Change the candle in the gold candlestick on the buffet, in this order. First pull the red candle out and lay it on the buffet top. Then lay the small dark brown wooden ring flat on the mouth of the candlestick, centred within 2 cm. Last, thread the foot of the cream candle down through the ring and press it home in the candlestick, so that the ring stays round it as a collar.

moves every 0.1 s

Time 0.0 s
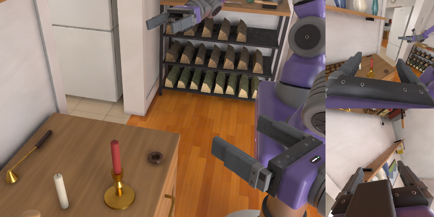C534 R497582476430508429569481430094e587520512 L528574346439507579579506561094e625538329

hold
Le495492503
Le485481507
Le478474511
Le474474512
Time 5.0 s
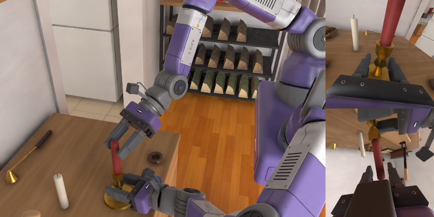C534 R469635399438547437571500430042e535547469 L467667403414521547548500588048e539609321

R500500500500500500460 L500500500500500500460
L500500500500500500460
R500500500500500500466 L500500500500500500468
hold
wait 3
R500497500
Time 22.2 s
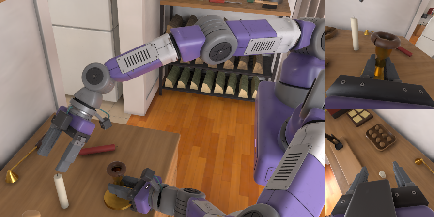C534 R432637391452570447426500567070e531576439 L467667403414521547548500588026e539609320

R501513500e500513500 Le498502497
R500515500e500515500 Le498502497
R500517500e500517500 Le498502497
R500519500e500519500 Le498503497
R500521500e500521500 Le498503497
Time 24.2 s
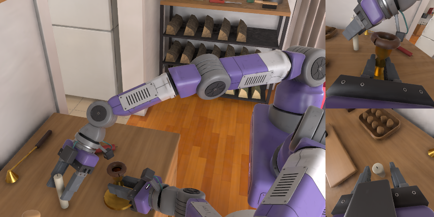C534 R432664390452570447426500567046e531602439 L467667403414521547548500588026e538612317

R499509500
hold
hold
hold
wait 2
R500500500500499500460
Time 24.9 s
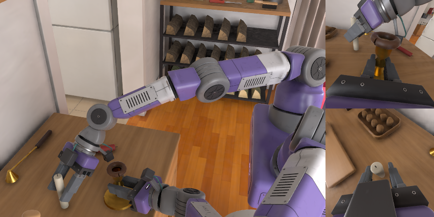C534 R432665390452570447426500567046e530605440 L467667403414521547548500588026e538612317

R500500500500499500460
R500501500500500500460
hold
R500500500500500500460
R500500500500500500471
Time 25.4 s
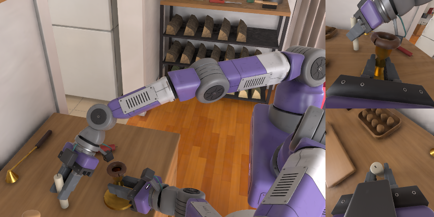C534 R432665390452570446425500567024e530606440 L467667403414521547548500588026e538612317

hold
hold
R500494500
R500484500
R501471500
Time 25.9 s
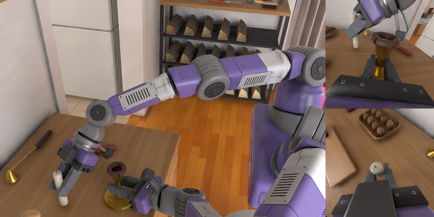C534 R432661390452570447425500567024e530603440 L467667403414521547548500588026e538612317

R502461500
R507457503499502499500
R516460505498504498500
R526466507498506498500e522438494
R535474509497508497500e528438497
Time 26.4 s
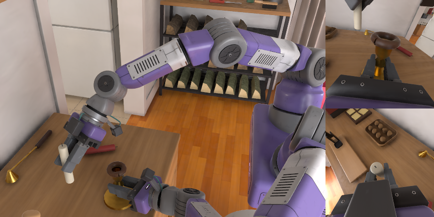C534 R440640393450569448430503572024e537577438 L467667403414521547548500588026e538612317

R541480512497509497500e530442505
R545483513496510496500e531447512
R545484513496510496500e531453515
R541486511497509496500
R534492510498507497500
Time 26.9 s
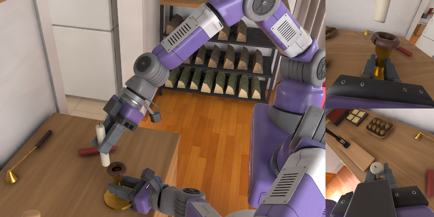C534 R463631399445569452444512582024e553550444 L467667403414521547548500588026e538612317

R522503506498505498500
R510511504
R503509502
hold
R500500500
hold
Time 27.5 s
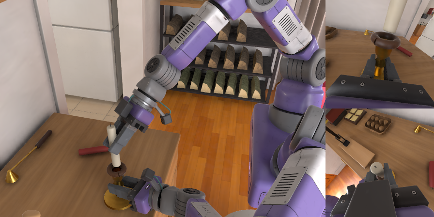C534 R467634401445569453447514584024e554547450 L467667403414521547548500588026e538612317

hold
hold
R500502500
R500504499501501500500
R499505499
R499504499501500501500
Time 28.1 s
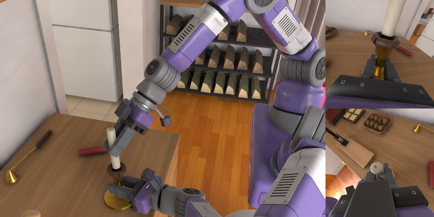C534 R467636400444569454448513584024e554548449 L467667403414521547548500588026e538612317

R499504501
R500504500
R501505499
R502505498
R502506499
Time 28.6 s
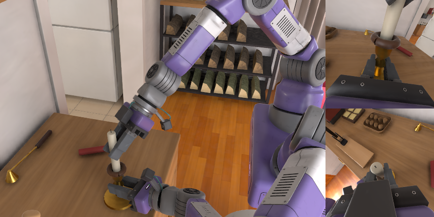C534 R467638400444569454447513584024e553549449 L467667403414521547548500588026e538612317

R501505500
R499504501
R499502502
R499502503
R500502501501500501500
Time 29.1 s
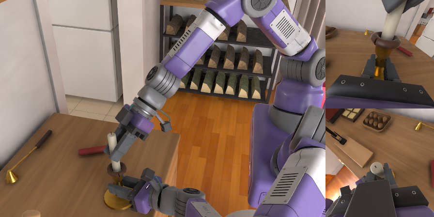C534 R467640400444569454447513584024e552550448 L467667403414521547548500588026e538612317

R500503499504500502500
R501503498506500503500e505500488
R502503497506500503500
R502503497505500503500
R502502496505500504500
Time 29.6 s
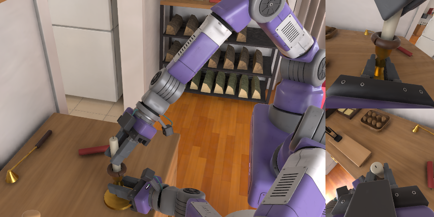C534 R468641399440570461447502585024e555550441 L467667403414521547548500588026e538612317

hold
R501500499502500501500
hold
hold
R500503499
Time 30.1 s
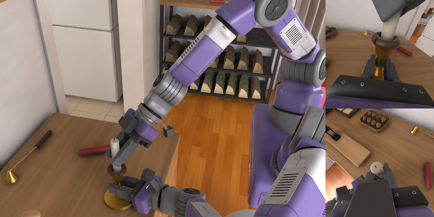C534 R468642399439570463447499585024e557550436 L467667403414521547548500588026e538612317

R499507500
R499509500
R500508500
R501511500
R501513500500500499500
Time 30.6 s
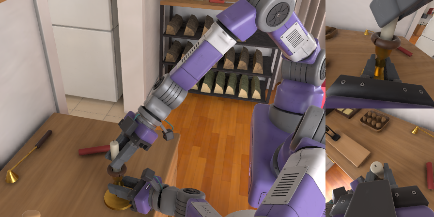C534 R468643399438568462447499585024e557552433 L467667403414521547548500588026e538612317

hold
hold
R501507501502500498536 L500500500500500500534
R501503501e497498509
R501502501
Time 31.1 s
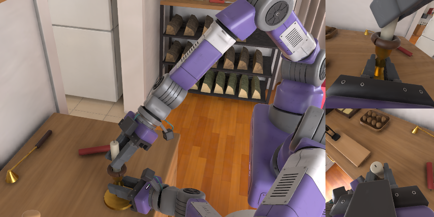C534 R468643399438569462446499584024e557552434 L467667403414521547548500588026e538612317

R501500501 L501500500
R506495503 L507499496
R512487507 L515498491
R519477510 L525495485
R522468512 L531490482
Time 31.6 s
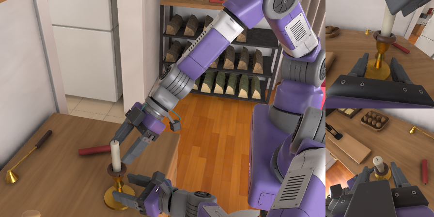C534 R474636402439569462447499584060e561546438 L475665398414521547548500588060e543610314

R520465512 L531485482
R517466510e511487521 L527481485e533486483
R512472508e508485546 L520483489e529489486
R509480504 L514487492e519490493
R503488505 L506494497e508492497
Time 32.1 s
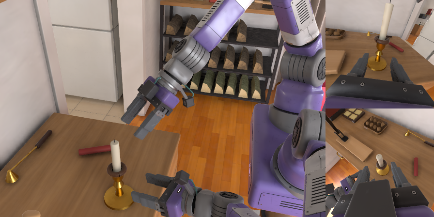C534 R481621407438569462447498585060e568536457 L486657392414521547548500588060e557603307

Le502498499
hold
hold
L500499500
hold
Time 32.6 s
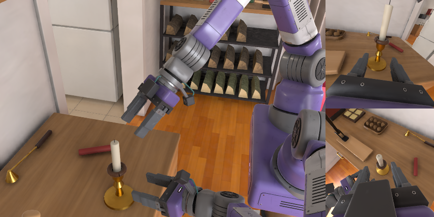C534 R481621407439569462447498584060e568536461 L486657392414521547548500588060e558602306

hold
hold
hold
hold
hold
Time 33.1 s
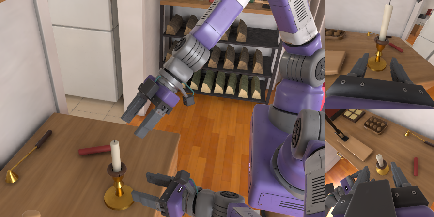C534 R481621407439569462447499584060e568536461 L486657392414521547548500588060e558602306

hold
hold
hold
hold
hold
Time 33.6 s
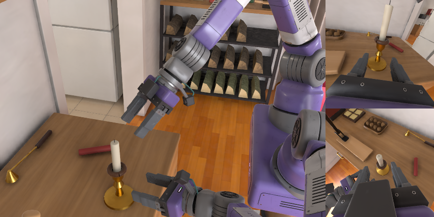C534 R481621407439569462446499584060e568536461 L486657392414521547548500588060e558602306

done
